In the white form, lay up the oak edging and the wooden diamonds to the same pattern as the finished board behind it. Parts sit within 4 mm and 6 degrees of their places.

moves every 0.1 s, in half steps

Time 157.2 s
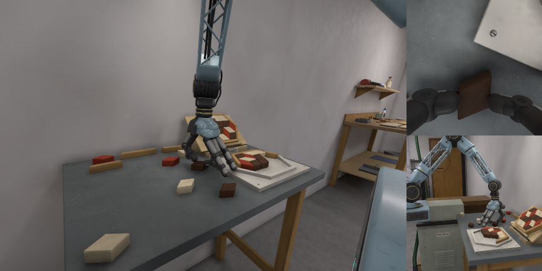C514 R501562414500600500583500444031t500471658i530619662m500525659r470618663e512404339

R502458500i500492506r500493505
R519446507502494500500i500492505r500497502
R547444517500484500500i500492505m500494498
R579460529500476500500i500492505
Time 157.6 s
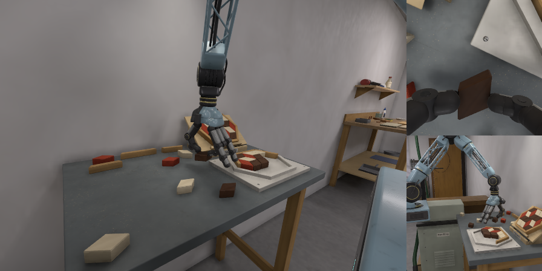C514 R503553414500600501585500448031t500471658i530609669m500525660r470606671e518399336

R604482537500470500500i500492505
R616496540500468500500
R617498544498468500500
R617498544500468498500
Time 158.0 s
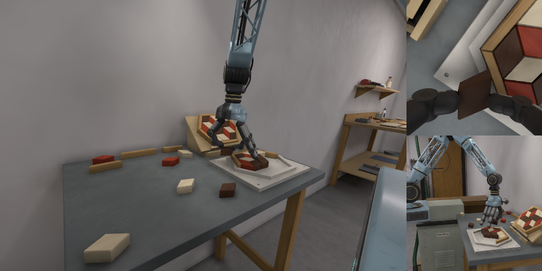C514 R529549424500600500596500471031t500471658i530600675m500525660r470606672e531395345

R615500542500468498500
R616502540500466500500
R617504543500466500500
R606504538500472498500
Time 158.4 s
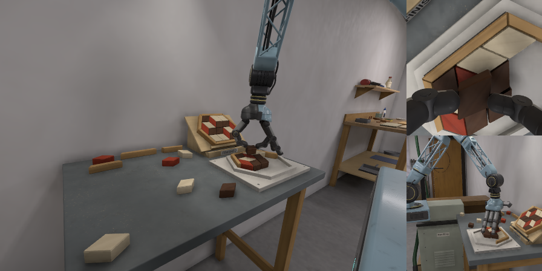C514 R554549433500600500600500496031t500471658i530600675m500525660r470606672e545396355

R585504531500478498500
R560504523500482500500
R540504514500488500500
R521502505
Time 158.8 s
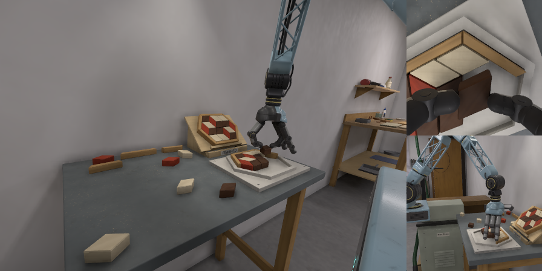C514 R569551439500600499599500510031t500471658i530600675m500525660r470606672e553397361

R506500501
R500500500502500499500
hold
hold
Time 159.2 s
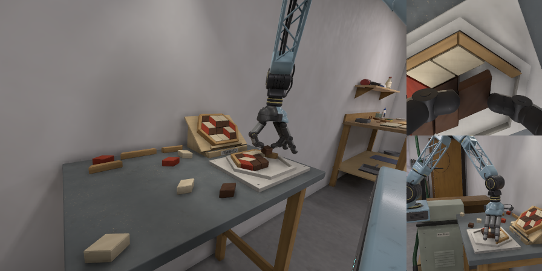C514 R570551439500600500599500511031t500471658i530600675m500525660r470606672e553397361

R500504502502500500500
R500510502t500503499i500501499m500495499
R500518500502500500500i500502499m500496499r500504497
R498526500i500502498r500505496
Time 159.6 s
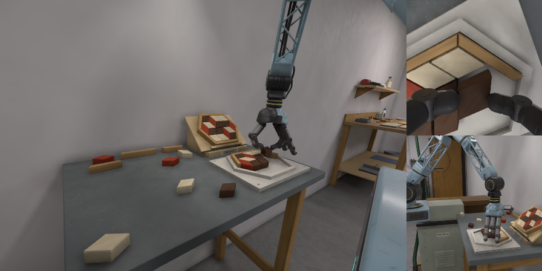C514 R570553439500600501599500511031t500471658i530600674m500525660r470605672e553398362

R498526501i500502498r500506495
R497520503i500502498r500508495
R495512503t500502499i500503498m500497499
R495506503i500504498r500508495
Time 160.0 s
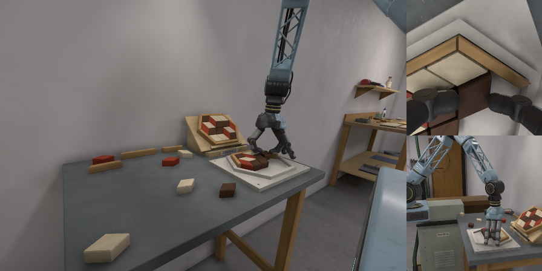C514 R569557440500600502599500511031t500472658i530603672m500525660r470609670e552400365

R496502501
hold
Ri500502499
hold
R500500500m500498499r500499500
Rt500501500i500499500m500499500r500499500
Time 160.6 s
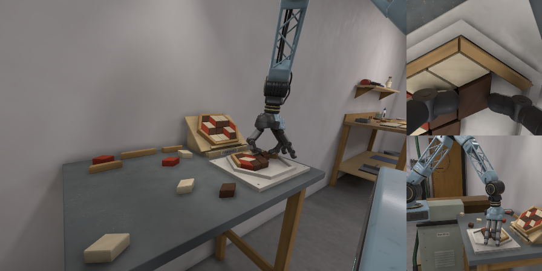C514 R569558440500600502599500511031t500472658i530607670m500525660r470613667e552400365

R500500500500498502500t500499500m500501500r500501500
hold
R500500500500500500500t500498500m500502500
R500500500t500496500i500509495m500505500r500505496
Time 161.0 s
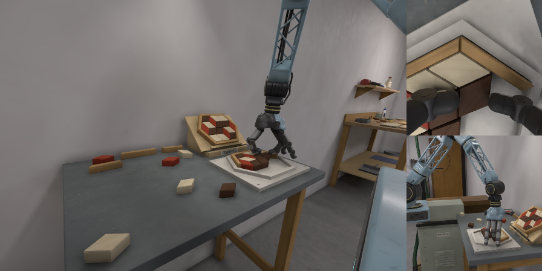C514 R568558440499600502599500512032t500471658i530605670m500526660r470614666e553400365

R500498500i500512493r500507494
R502492500i500513491r500508493
R498486500500502500500i500510492r500506495
R486476497i500507494r500504496
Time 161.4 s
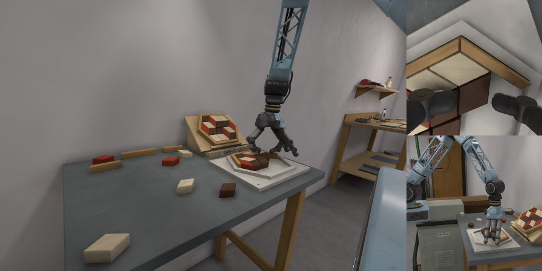C514 R568556440499600502599500511040t500468658i530619662m500531660r470622659e552400364

R471468493500504500500i500505496r500503498
R445474489500508500500
R419486485500512500500i500501499
R400496480498516500500
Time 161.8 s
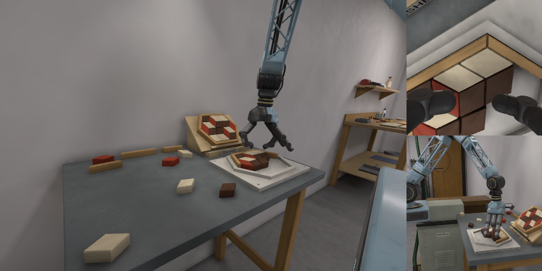C514 R557551438499600502600501505040t500467658i530624657m500531660r470625657e547397358

R390498478498518500500
R388500477500520500500i500503497e447504473
R386502477500520502500
R386500477498518501500
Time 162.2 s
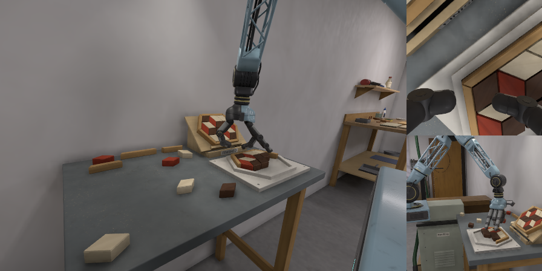C514 R536551433500600502600500492040t500467658i530622660m500531660r470625657e534398352

R386500479498518500500
R386500479500518500500
R388500477500518502500
R388502477500518502500
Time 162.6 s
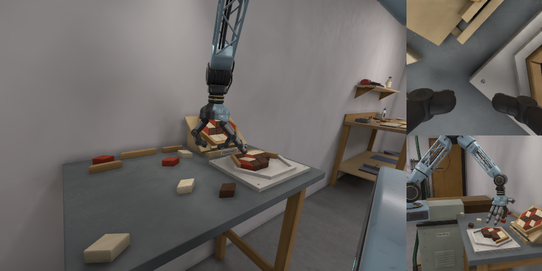C514 R511551428500600501598500478040t500467658i530622660m500531660r470625657e521401345

R388504477500520502500
R388504477500520500500
R392506480500518500500
R408510482500514502500
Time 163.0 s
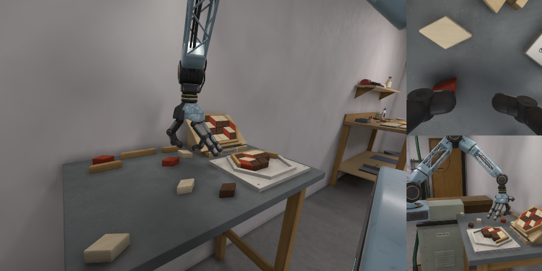C514 R484552423501600500592499462040t500467658i530622659m500531660r470625657e508407339

R429514487500510502500
R455512491500508502500
R472508495
R490502498
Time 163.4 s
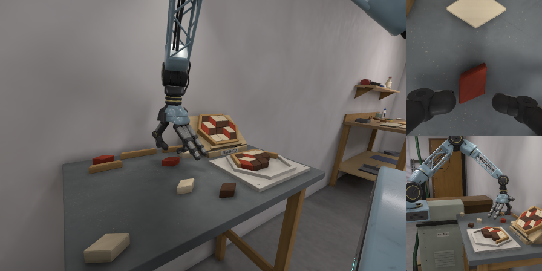C514 R472555421500600500590500456040t500467658i530622659m500531660r470625657e502411337

R498500500500500500500
hold
hold
R502514500
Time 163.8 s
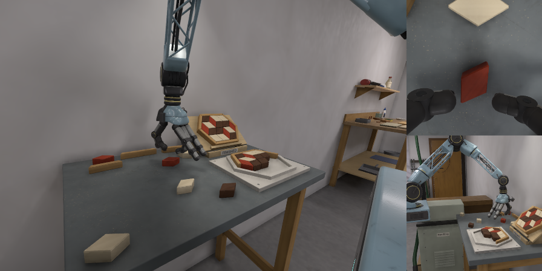C514 R472555421500600500590500456040t500467658i530622659m500531660r470625657e502411337

R502530500
R500536500500502500500
R500530500
R502522499
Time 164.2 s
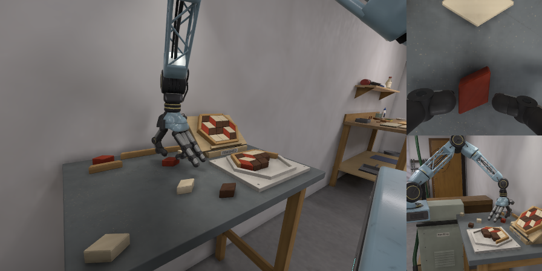C514 R472561421500600500590500455040t500467658i530622659m500531660r470625657e500415339

R500514500
hold
hold
hold
Rt500504500i500503497m500496500
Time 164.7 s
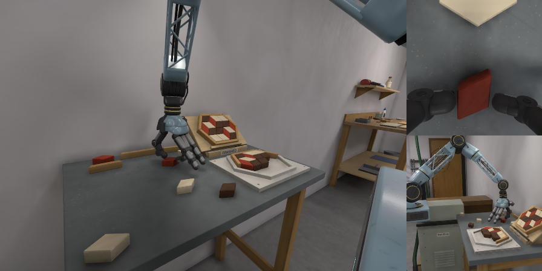C514 R472563421500600500590500455040t500467658i530622659m500531660r470625657e499415340

Rt500508500m500493500
Rt500510500m500490500
Rt500500499i500503497m500499499
Rt500500499i500501499m500497498r500497502
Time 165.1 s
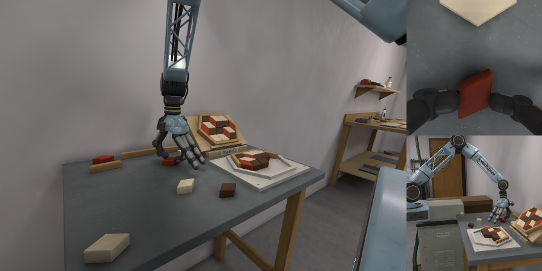C514 R472563421500600500590500455031t500472658i530621660m500526661r470625657e499415340

Rt500501497i500496503m500494496r500493506
R500496500i500493506m500495498r500493506
R500490500t500504498i500493506m500494498r500492506
R502476500i500495504r500492506
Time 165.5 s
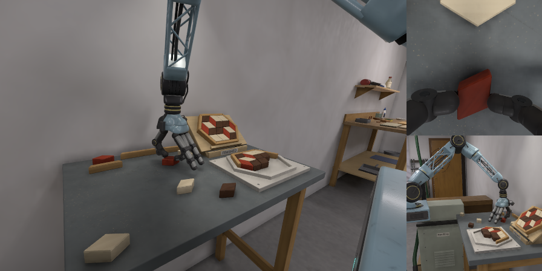C514 R472562421500600500590500455031t500471657i530613667m500525659r470615664e500415339

R502460500i500495503r500492506
R518446502500490500500i500497502r500492505
R544444506500476500500i500498501r500492505
R575456514500464500500i500496503r500492505
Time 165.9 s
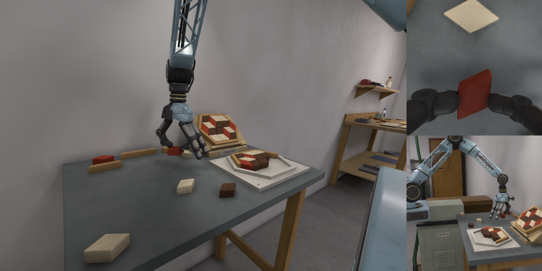C514 R476552421500600500593500463031t500471657i530609670m500525660r470607670e506408337

R601478518500456500500r500492505
R615494519500452500500
R618498522500452500500i500501499r500497501
R619498520499452498500
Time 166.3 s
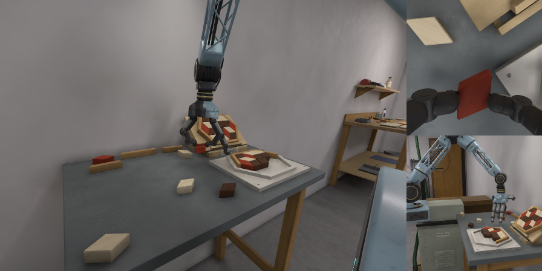C514 R500549426499600501600501498031t500471657i530605672m500525660r470599675e521400343

R617500520499450498500r500499500
R617500520500450500500r500497501
R616498522500452500500
R617500520500452498500r500496501
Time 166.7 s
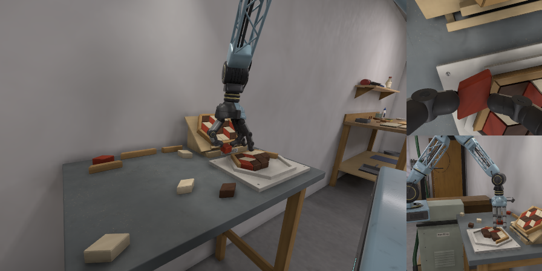C514 R525549430499600500594500535031t500471657i530603674m500525660r470597675e537396350

R617500520500450498500
R619500520500450500500
R619500520500452500500
R616500522500452498500
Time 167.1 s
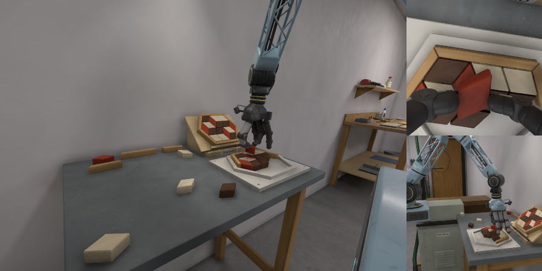C514 R551549434499600500574500567031t500471657i530603674m500525660r470594676e553394356

R616502522500452498500
R606504519500456498500
R587506515500464498500
R560504508500474498500
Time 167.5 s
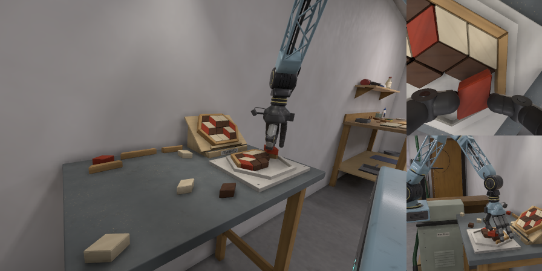C514 R575550439500600500546500589031t500471657i530603674m500525660r470594676e566394361

R538504505500484500500
R522502503500492500500
hold
hold
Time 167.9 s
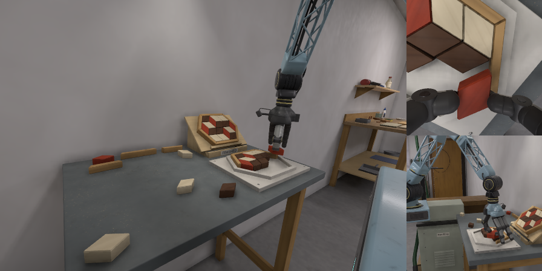C514 R579551439500600500541500591031t500471657i530603674m500525660r470594676e570395362

hold
hold
R500504500501498502500t500504499m500495499r500501500
R500510500501498504500i500506496m500496499r500502500
R500520500499498504500t500503499i500507495r500504499
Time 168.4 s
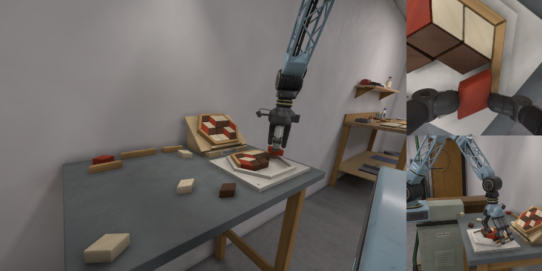C514 R579552439498600501540500591031t500472658i530603674m500525660r470595676e571395363

R498526500i500508495r500505498
R498526501i500509494r500505497
R497520503m500496499r500505497
R496512507i500506496r500505497
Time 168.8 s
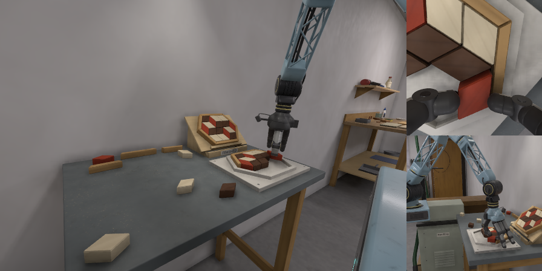C514 R579557440498600500540501592031t500472658i530609670m500525660r470600674e571398367

R494506507r500504498
R495502503i500504497r500503498
hold
R500500500m500497498r500502499
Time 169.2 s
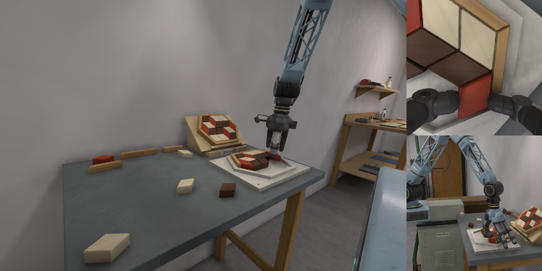C514 R578558441498600500540501592031t500472658i530613666m500525660r470605671e571399367

Rr500502499
Rt500502500m500498499
R500500500t500501500m500499500r500499500
Rt500499500m500500501
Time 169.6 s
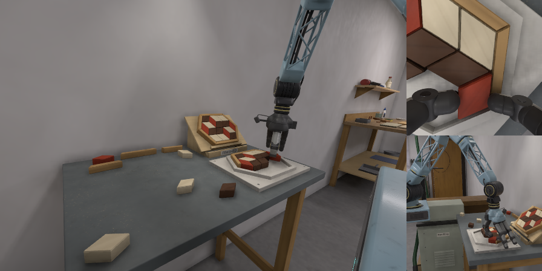C514 R578558441498600500540501592031t500472658i530614666m500525660r470606670e571399368

Rm500501501
Rt500498499m500502500
Rt500498500
Rt500496500m500505500
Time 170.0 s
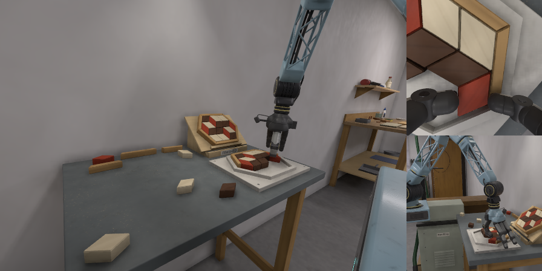C514 R578558441498600500540501592033t500470657i530614666m500526660r470605670e571399367

R500492500m500506500
R499484498
R488472491500498500500i500504497r500507496
R472468479500494500500i500507494m500499500r500510494
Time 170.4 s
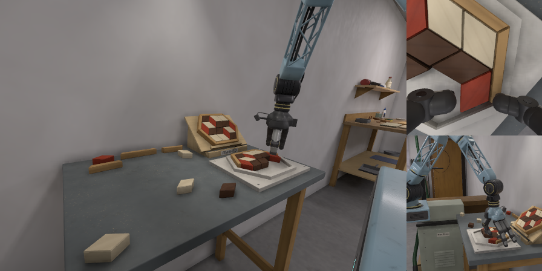C514 R577555440498600500539501592041t500467657i530615665m500532660r470607669e571397365

R447474463500486500500i500508493m500499500r500511493
R427488445500480500500i500505496r500510493
R411496433500476498500i500508493r500509493
R400498427500474498500i500505496r500507495
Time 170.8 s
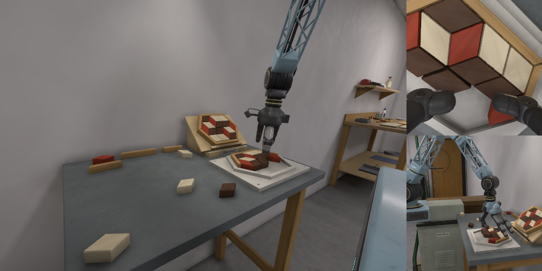C514 R562551429498600500526500596041t500467658i530621661m500531660r470620661e565391356

R397498424500474500500i500504496
R397500424498474500500r500502498
R397502424498474500500
R397500424500472500500
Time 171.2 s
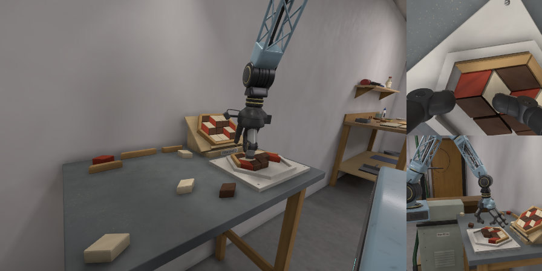C514 R543551414499600500509500600041t500467658i530624658m500531660r470624658e557387346

R397500424500472500500
R397500424498474500500
R396500426498474500500e470496472
R399502424500472500500
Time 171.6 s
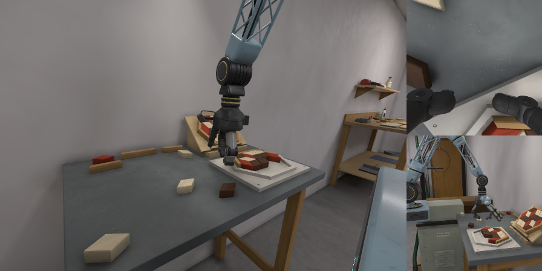C514 R517551396500600500486500599041t500467658i530624657m500531660r470624657e549386339

R399504424500474500500
R400508427498474500500
R416512439498478500500
R437512452500484502500
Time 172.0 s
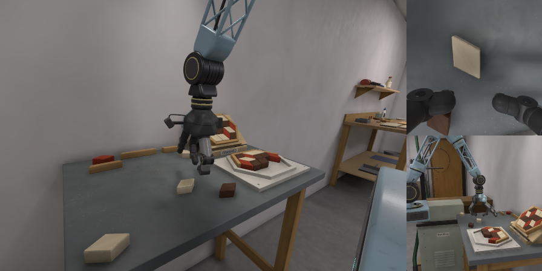C514 R497553380501600500467500595041t500467658i530624657m500531660r470624657e540387334

R458510469500488502500
R476508482
R489506493
R497502497500498502500
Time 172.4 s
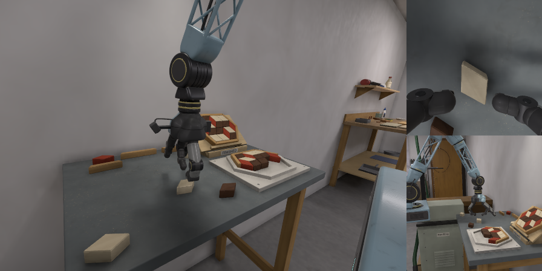C514 R490555376501600500462500593041t500467658i530624657m500531660r470624657e536388333

hold
hold
R501514502
R501530504500502500500
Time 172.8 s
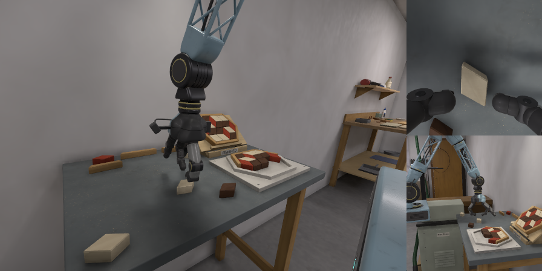C514 R490556375500600500461500592041t500467658i530624657m500531660r470624657e536388334

R501534504
R500530500
R502522499
R500514500
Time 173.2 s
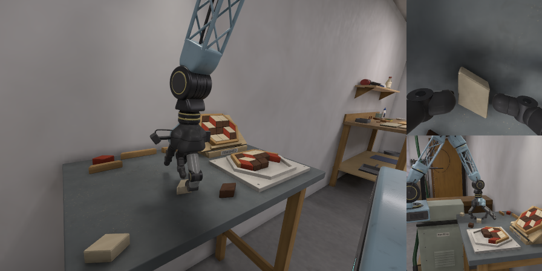C514 R490562376500600500462500593041t500467658i530624657m500531660r470624657e532392338

hold
hold
hold
Rt500504500m500496500
Rt500508500m500493500
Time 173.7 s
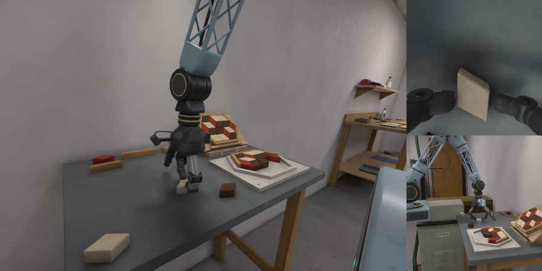C514 R490563376500600500462500593040t500467658i530624657m500530660r470624657e532392338

Rt500511500m500490500
Rt500499500m500499499
Rt500500499i500497503m500497498r500497503
Rt500501498i500493506m500494497r500493506
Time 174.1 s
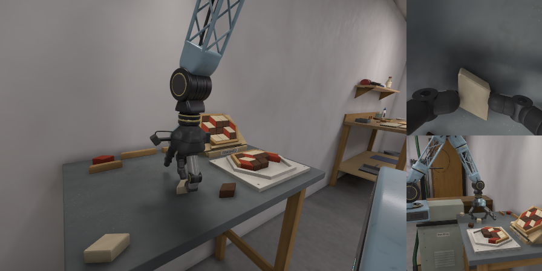C514 R490563376500600500462500593031t500471658i530624657m500526660r470624657e532392338

R500496500i500493506r500493506
R502490500t500504499i500492506m500494498r500492506
R502476500i500492506r500492506
R502458500t500505498i500492506r500492506
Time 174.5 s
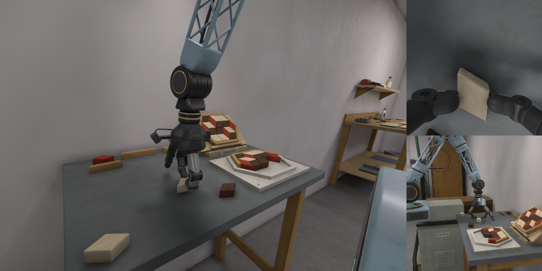C514 R490561376500600500462500593031t500471658i530616664m500525660r470616664e533390336

R516446510500504500500i500492505m500494498r500492505
R541444526500514500500i500492505r500492505
R569458545498522500500i500492505r500492505
R591480559498526500500i500492505r500492505
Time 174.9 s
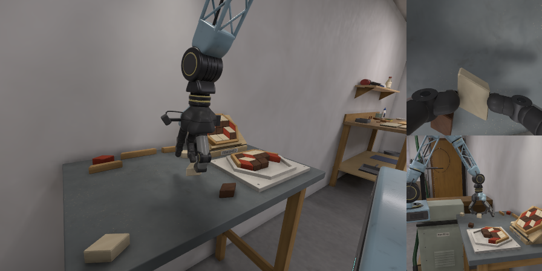C514 R499550381500600500471500596031t500471658i530605671m500525660r470605671e543385332

R601496567500528500500i500493504r500493504
R603498568500528498500
R605498568500528498500
R605500568500526500500
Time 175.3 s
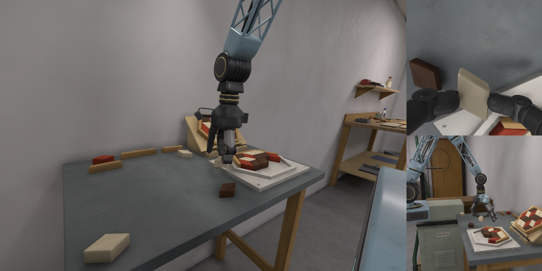C514 R521549396500600500492500600030t500471658i530599675m500525660r470599675e551384337

R605500568500526500500
R603500568500528498500
R603500566500528498500
R603502566502528499500
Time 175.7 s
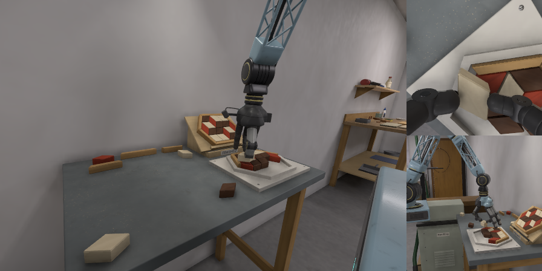C514 R541549409499600499510501600030t500471658i530598675m500525660r470598675e559386344

R605502568502528499500
R603502568500528498500
R595504560500524500500
R577506549502520500500
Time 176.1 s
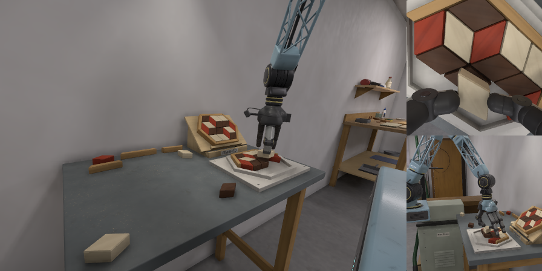C514 R566550425499600499532501595030t500471658i530598675m500525660r470598675e565389353

R556504534502514499500
R532504522500510498500
R516502510
R507502504
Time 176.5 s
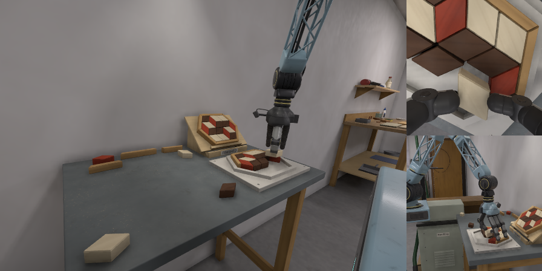C514 R574551430500600499540501592030t500471658i530598675m500525660r470598675e568392357

hold
hold
R500504500502500499500
R500510500504502499500t500504499i500499500m500494498r500499500
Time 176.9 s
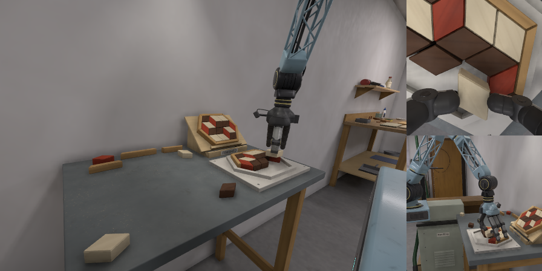C514 R575551431500600500540500592030t500471658i530598675m500525660r470598675e567392357

R498520500t500503499i500500499m500495498r500500499
R498526500i500501499r500501499
R500526502i500504498r500504498
R500520502i500505498r500505498
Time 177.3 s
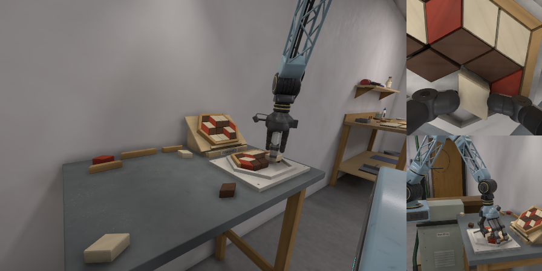C514 R574556431500600502541498591030t500471658i530599674m500525660r470599674e567394360

R499514504i500505497m500496499r500505497e505508512
R499506506i500504498r500504498e506504508
R499502504i500503498r500503498
hold
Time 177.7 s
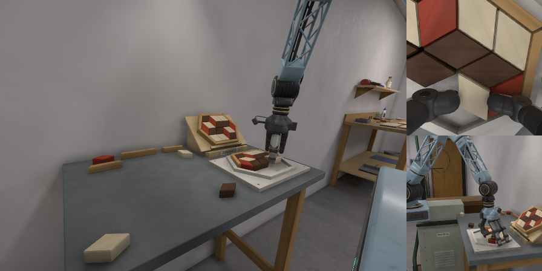C514 R574558432500600502541498591030t500471658i530604672m500525660r470604672e568395362

Rt500502499i500502499m500496498r500502499
Ri500502499r500502499
Rm500497499
R500500500500498500500t500501500i500499500m500499500r500499500
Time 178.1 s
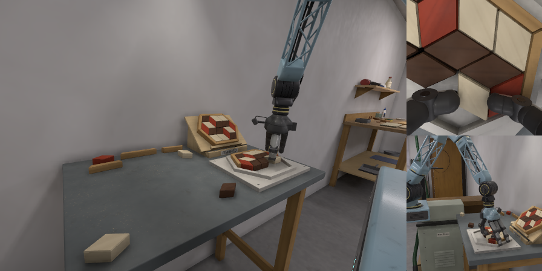C514 R574558432500600502541498591030t500471658i530607670m500525660r470606670e568395362

Rt500499500i500498501m500501500
Rr500499501
Rt500499500m500502500
Rt500498500m500502500
